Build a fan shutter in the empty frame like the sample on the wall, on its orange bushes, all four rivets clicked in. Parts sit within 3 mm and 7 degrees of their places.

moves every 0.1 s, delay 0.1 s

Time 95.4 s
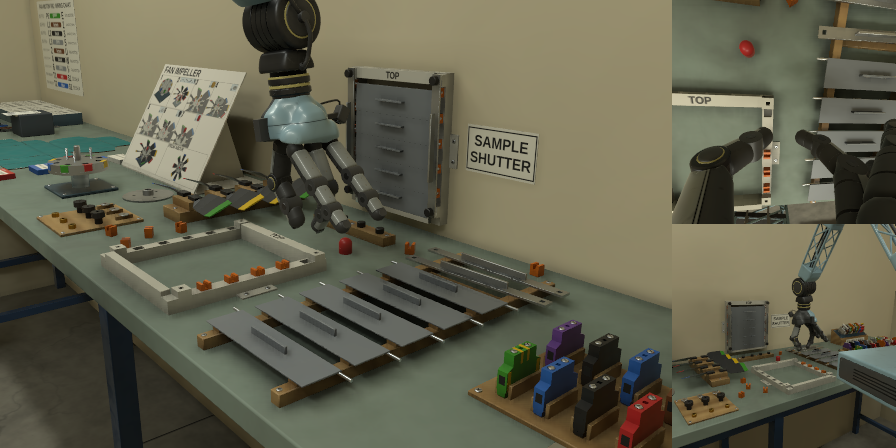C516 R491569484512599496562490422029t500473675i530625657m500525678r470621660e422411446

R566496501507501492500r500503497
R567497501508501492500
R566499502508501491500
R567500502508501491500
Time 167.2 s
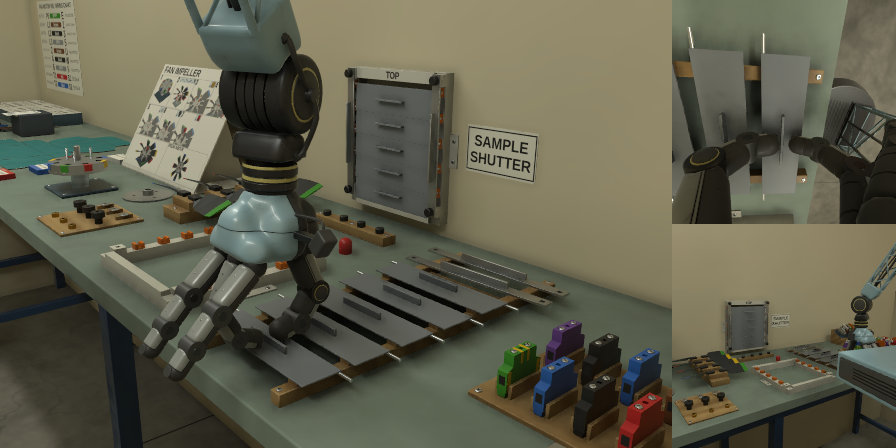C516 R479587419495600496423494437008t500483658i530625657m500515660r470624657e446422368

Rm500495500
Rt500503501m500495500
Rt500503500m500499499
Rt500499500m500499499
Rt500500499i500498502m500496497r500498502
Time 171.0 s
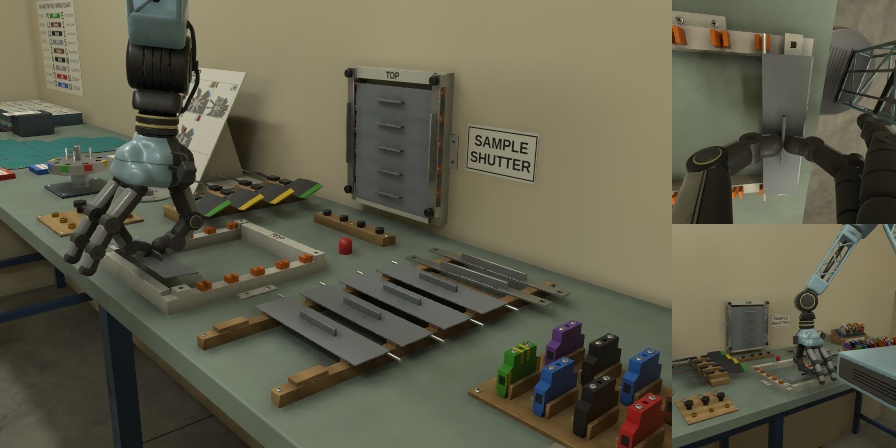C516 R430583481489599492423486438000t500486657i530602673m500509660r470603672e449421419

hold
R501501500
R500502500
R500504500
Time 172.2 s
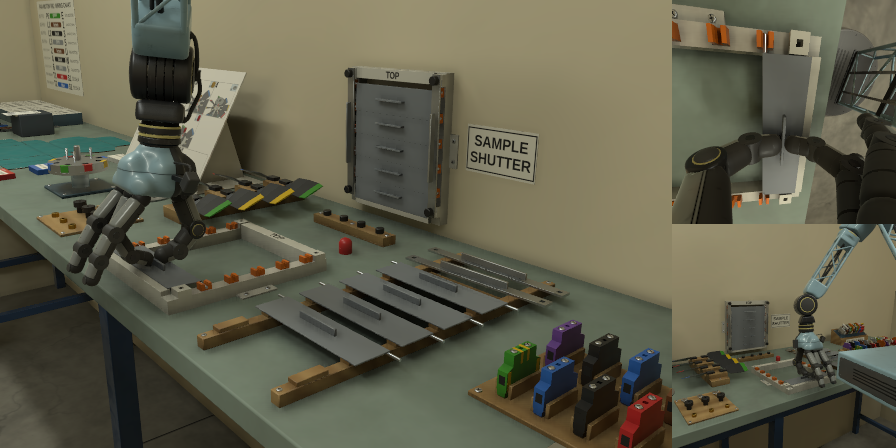C516 R430586481489599491424486437002t500485657i530602673m500511661r470603672e451423422

Rt500493500i500507496m500508499r500507496
Rt500495500i500514491r500514491
Ri500516490m500505500r500516489
Ri500514490r500513490
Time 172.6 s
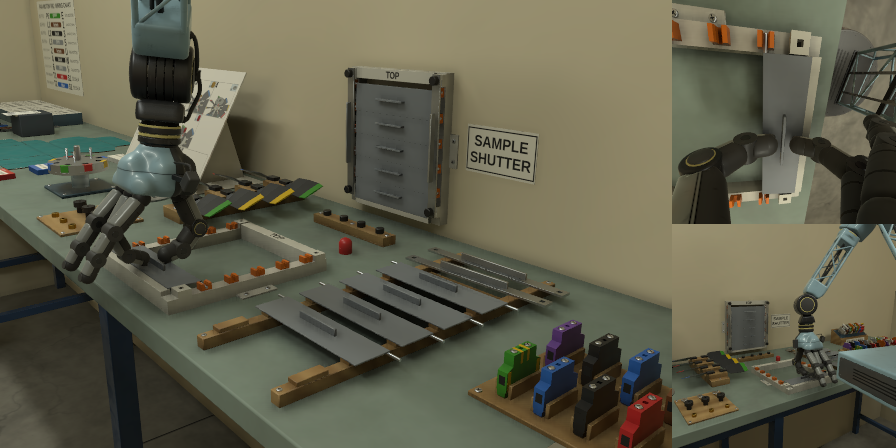C516 R430586481489599491424486437014t500480657i530611667m500518660r470612667e451423422

R500499500i500509493r500509493
R500493500i500505496
R502486498i500505496r500503498
R508477493i500503497r500501499
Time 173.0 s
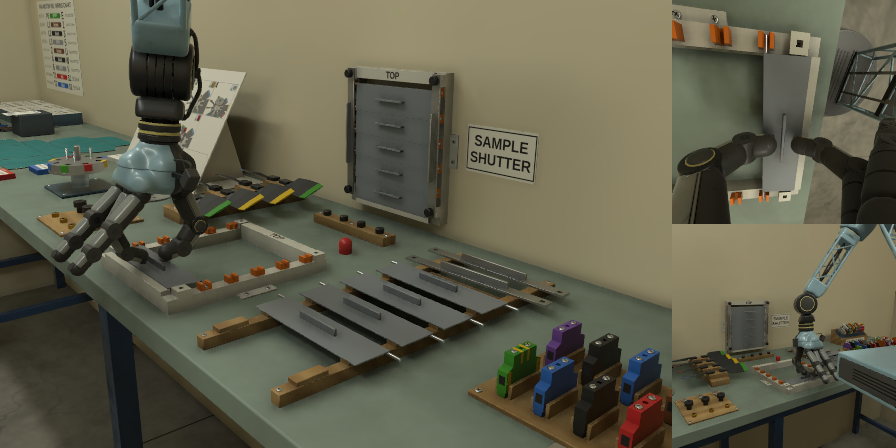C516 R431583481489599491424486437016t500479657i530623658m500519660r470624658e450421420

R516473487
R529478475501501500500i500502498
R541486465501501499500i500504496r500502498
R550492458
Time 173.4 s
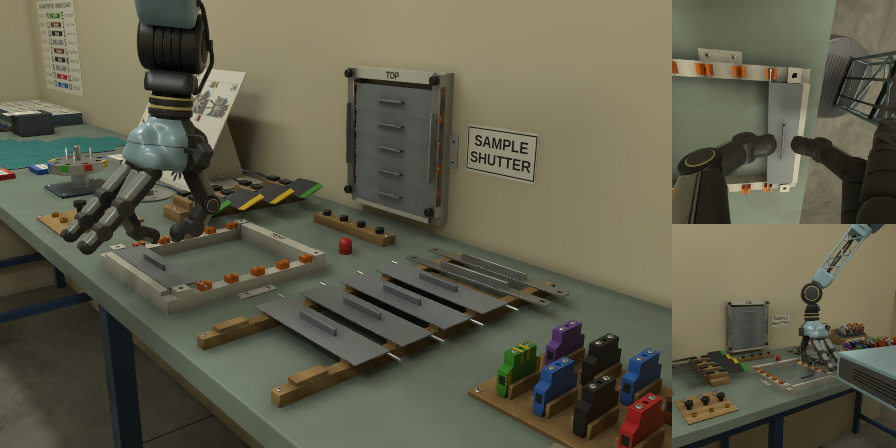C516 R439575474490599492423487437016t500479657i530622660m500519660r470623659e446417409

R552495457501500499500
R553497456501500498500r500503497
R553499455501501498500
R552501456500501498500
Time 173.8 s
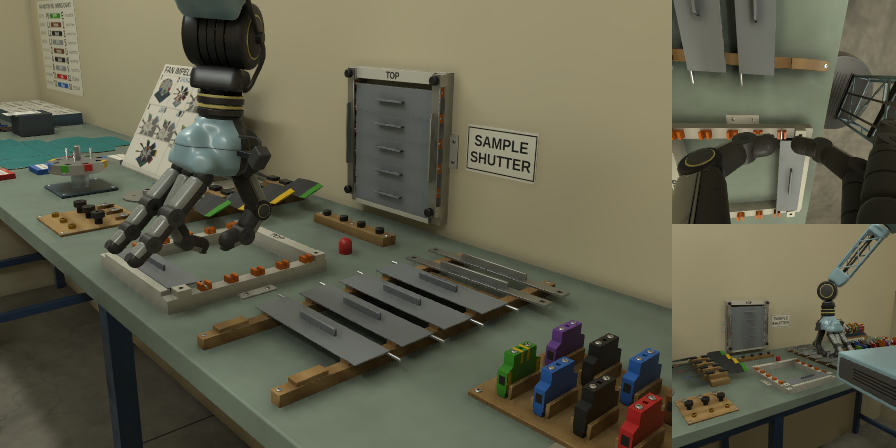C516 R460573456491599494423489437016t500479657i530622659m500519660r470622659e445416391

R552504457500501498500
R551505457501500497500
R548507459
R541510466500500498500
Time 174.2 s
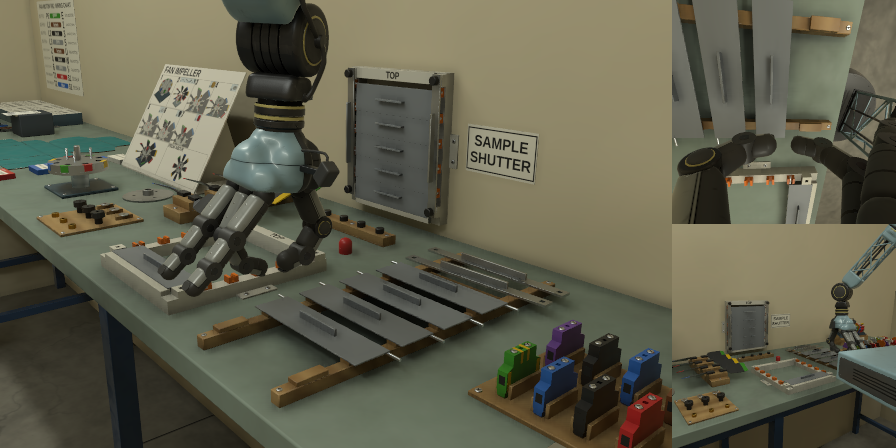C516 R481575439493600496423492437016t500479657i530622659m500519660r470622659e446420376

R531514475500501498500
R518517486
R507519493
R502514499
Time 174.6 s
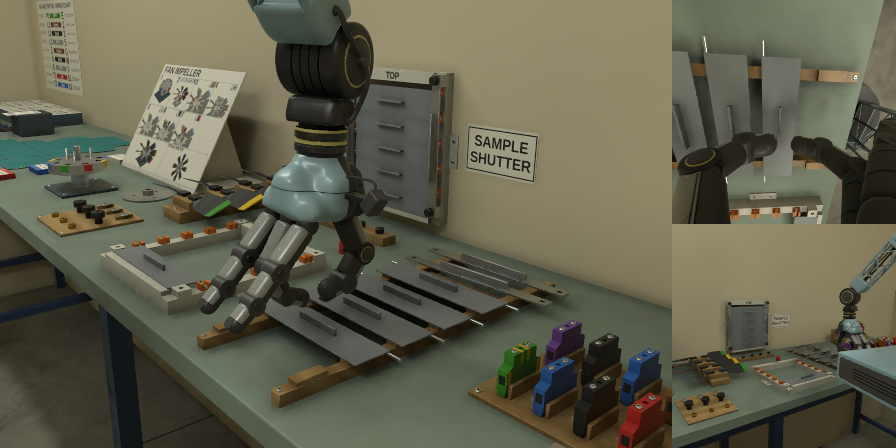C516 R492580430494600496422493438016t500479657i530622659m500519660r470622659e450425369

hold
R500500501
hold
hold
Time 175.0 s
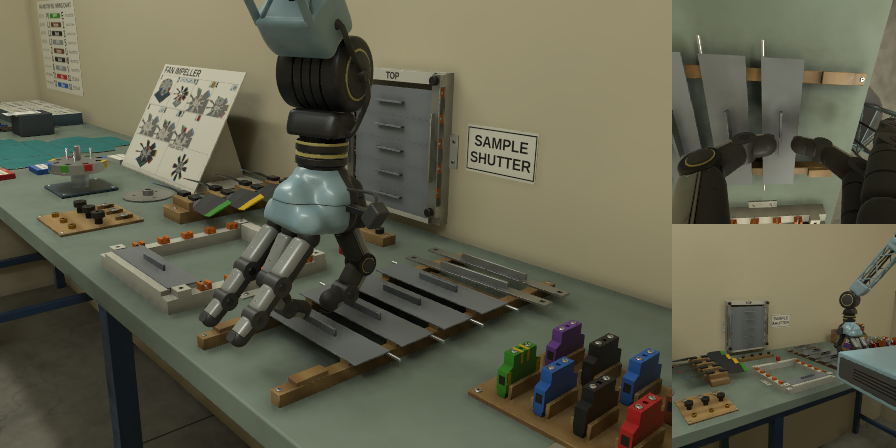C516 R492583430495600496422494438016t500479657i530622659m500519660r470622659e452427370

hold
hold
R500505500
R500510501t500502501i500503497m500498500r500502498
R500513501t500505501m500495500
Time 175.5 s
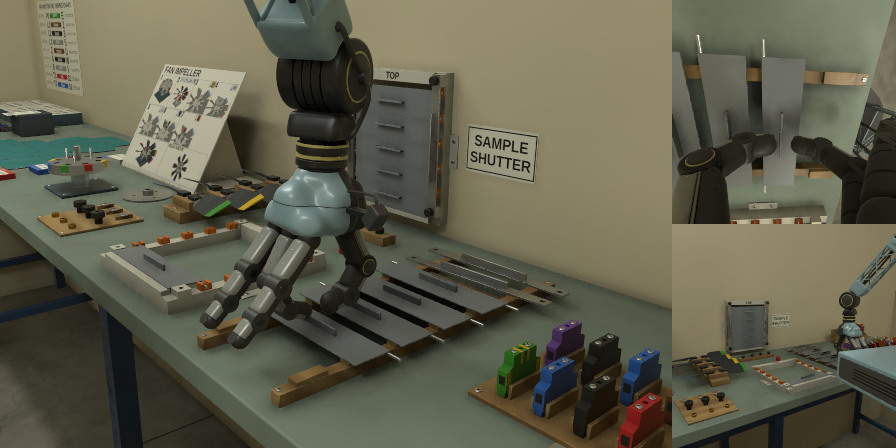C516 R492584430495600496422494438016t500479657i530622659m500519660r470622659e453427370

R500510502t500505500m500495500
R500506501t500505500m500495500r500503497
Rt500504500m500495500
Rm500495500
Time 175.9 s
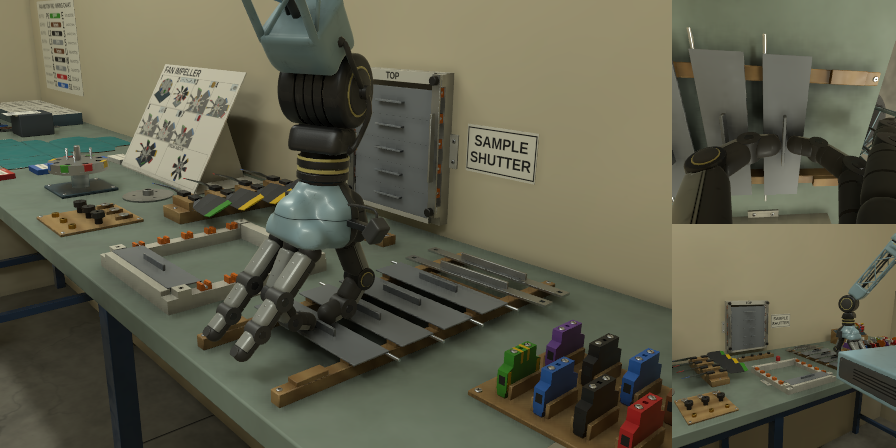C516 R493588431495600496422494438005t500484657i530621660m500513660r470621660e456429371

Rt500503501m500499500
Rt500503500
Rt500503500m500501499
Rt500499500i500503497m500496498
Rt500500499i500501499m500493497r500501499
Rt500502498i500496503m500490495r500497503
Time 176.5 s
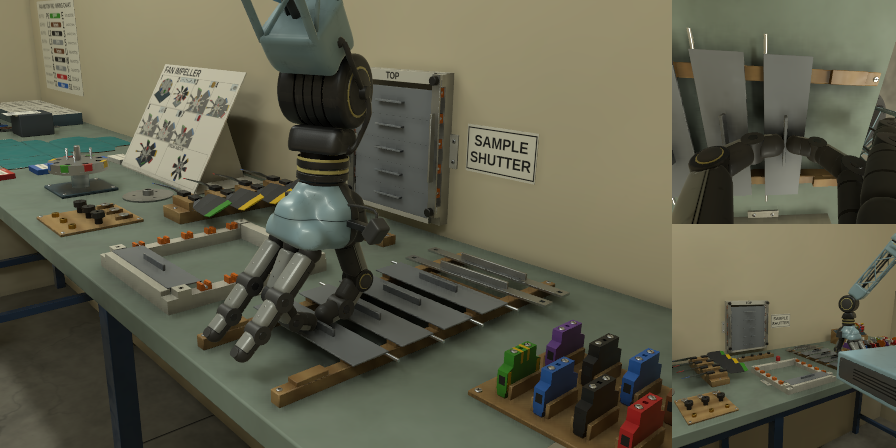C516 R493588431495600496422494438001t500488657i530621660m500512660r470621661e456429371

Ri500493505m500491496r500493505
Ri500493505r500492506
Ri500496503m500493497r500492506
R500499500i500499500m500494497r500492505
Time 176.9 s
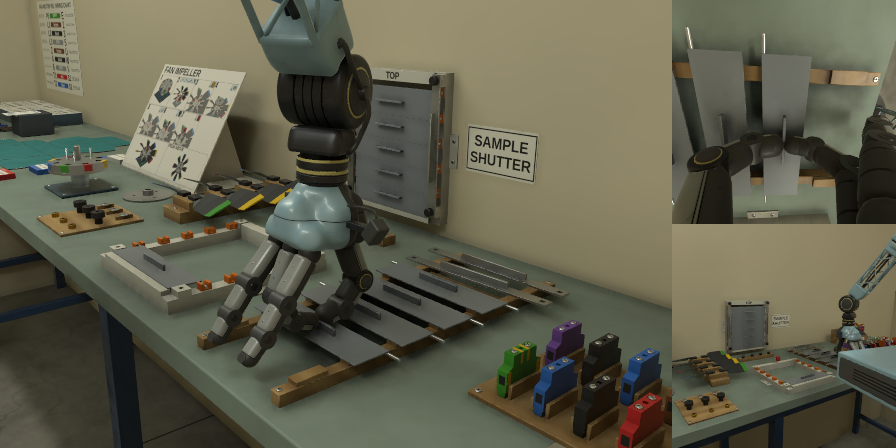C516 R493588430495600496422494438000t500487656i530608670m500510660r470613667e456429371

R500493500t500502499i500501499r500494504
R499485501i500501499m500495498
R494474507r500496502
R486467515500499501500t500502500i500505497m500496498r500498501e481482501
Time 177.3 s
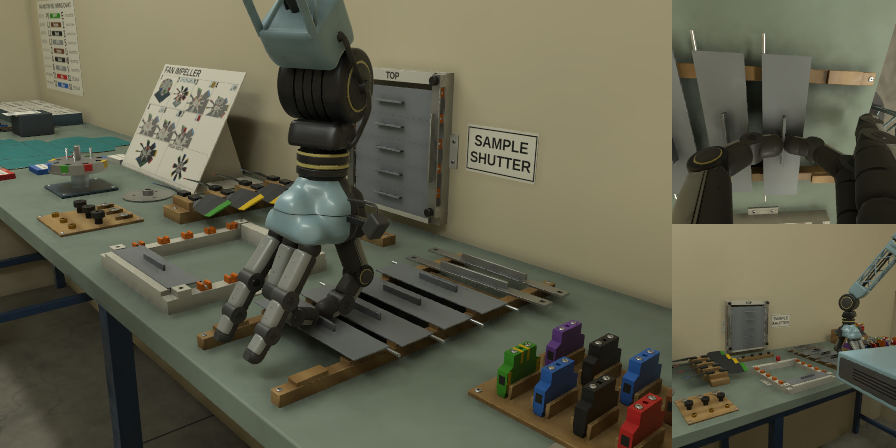C516 R493585430495600496422494438000t500487657i530604673m500510660r470607671e454428371

R474471528499499502500i500506496e484482511
R464481539i500506496r500498501e491486523
R456490548498500502500t500502499r500499500
R453493551498500503500i500504497
